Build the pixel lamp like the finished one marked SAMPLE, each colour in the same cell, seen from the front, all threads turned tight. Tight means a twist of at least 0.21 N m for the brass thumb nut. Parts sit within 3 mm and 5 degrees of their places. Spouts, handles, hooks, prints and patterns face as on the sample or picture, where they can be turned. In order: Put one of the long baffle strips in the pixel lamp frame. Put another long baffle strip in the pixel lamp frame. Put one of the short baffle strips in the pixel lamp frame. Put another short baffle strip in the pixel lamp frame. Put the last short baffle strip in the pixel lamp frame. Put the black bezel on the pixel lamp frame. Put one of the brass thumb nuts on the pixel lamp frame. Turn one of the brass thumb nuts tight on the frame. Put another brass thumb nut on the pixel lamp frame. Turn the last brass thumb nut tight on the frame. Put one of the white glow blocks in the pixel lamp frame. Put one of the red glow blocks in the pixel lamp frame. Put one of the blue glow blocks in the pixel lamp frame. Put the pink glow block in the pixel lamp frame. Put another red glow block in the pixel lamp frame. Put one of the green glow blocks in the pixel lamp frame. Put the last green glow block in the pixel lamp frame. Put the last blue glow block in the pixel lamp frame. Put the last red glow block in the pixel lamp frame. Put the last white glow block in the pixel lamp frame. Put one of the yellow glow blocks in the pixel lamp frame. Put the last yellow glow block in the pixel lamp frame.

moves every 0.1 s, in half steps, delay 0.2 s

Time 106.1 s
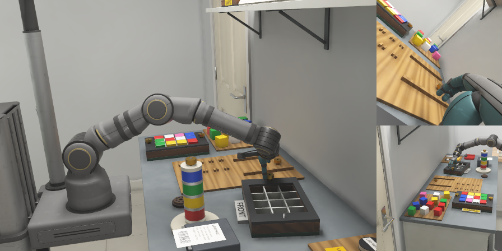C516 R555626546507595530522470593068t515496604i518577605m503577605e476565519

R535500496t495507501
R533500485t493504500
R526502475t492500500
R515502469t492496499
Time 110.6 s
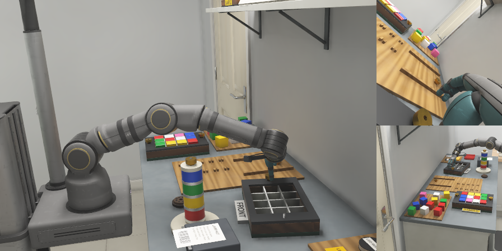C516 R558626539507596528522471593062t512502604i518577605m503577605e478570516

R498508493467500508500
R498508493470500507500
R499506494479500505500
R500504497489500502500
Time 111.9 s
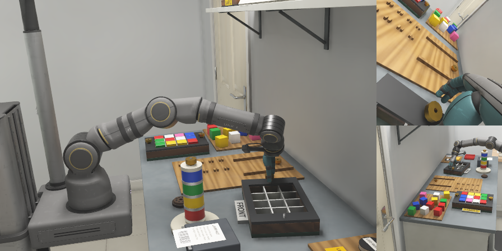C516 R557629536500600500523500597053t513507604i518573605m503572605e477569522

Rt500504500i500495500m500495500
Rt500504500i500495500m500495500
Rt500504500i500495500m500495500
Rt500504500i500495500m500495500
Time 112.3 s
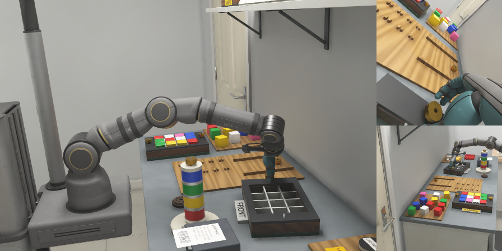C516 R557629536500600500523500597042t513513604i518568605m503566605e477569522

Rt500503500i500495500m500495500
Rt500504500i500494500m500495500
Ri500494500m500495500
Rt500504500i500494500m500495500
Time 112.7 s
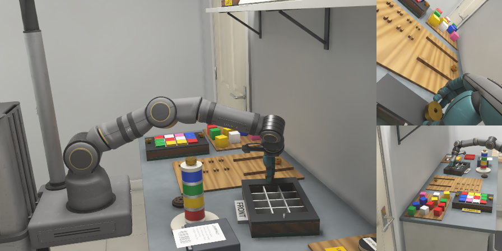C516 R557629536500600500523500597032t513517604i518562605m503560605e477569522

Rt500504500i500494500m500495500
Rt500504500i500499500m500495500
Rt500502500i500497499m501500500
Rt501507498i500494498m500499499
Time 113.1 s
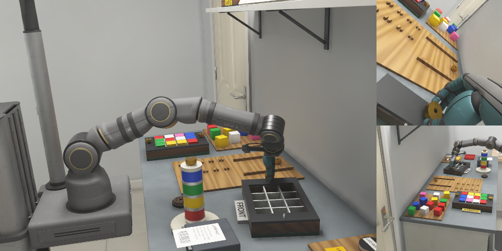C516 R557629536500600500523500597023t513520605i518556606m503554606e477569522

Rt501512497i499490497m500497498
Rt501512497m500496498
R498498499500510500500t501512497i499490497m500495498e497490515
R500498500500528500500e483468523
R500498500500552500500
R501498498500572500500t501512497
R500498497500588500500
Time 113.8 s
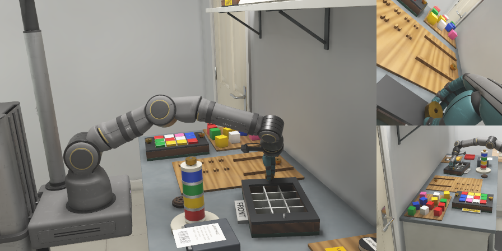C516 R556629536500600500528500596020t513521604i518555605m503554605e477567524

R500498497500600500500
R500498497500606500500e445450561
R500498497499610502500t504514496m501494498
R501500496499612502500t505513497
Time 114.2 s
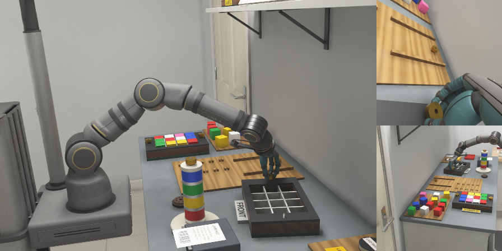C516 R556629537500600500571500571020t511521604i518554605m503555605e468555530

R499500494497614500500
R499500494498612499500i499491497e467558625
R501498496498612499500
R500498497498612499500
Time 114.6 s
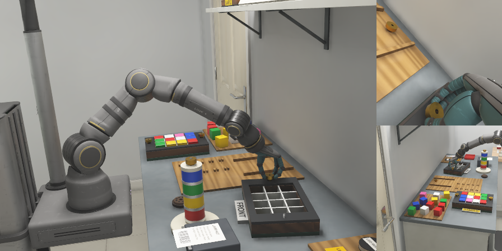C516 R557629537499600501599501510020t512523604i518555605m503556605e460552545

R500498497497612500500
R500498497497608500500
R500498500497602500500
R500500500497590500500t509513497
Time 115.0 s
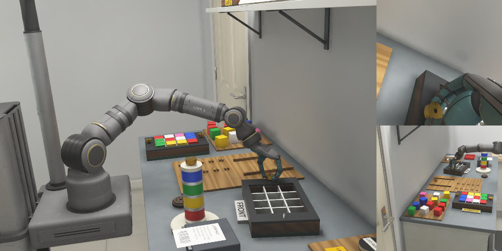C516 R557629536500600501584501445019t510522604i519555605m504554605e458569564

R498500499499576502500
R498500499500554500500t513513497
R497498500500530500500
hold
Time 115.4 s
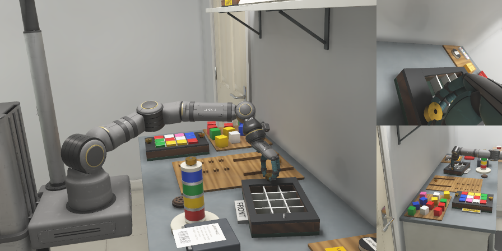C516 R557629536500600500541500409019t506522604i519554605m504554605e465582562

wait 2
Rt508507499i499495499m500497499
Rt499500500i500499500m501500500
Rt500499500i500501500m500501500
R500500500t501498500i500501500m500501500
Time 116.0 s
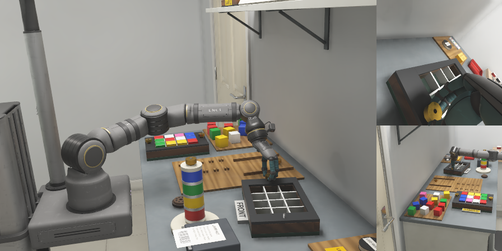C516 R557629536500600499530499404019t506523604i519554605m504554605e467584560

Rt501497500i500502500m500502500
Rt501497500i500502500m500502500
Rt503495500i499506499m500506499
Rt505496501i499507500
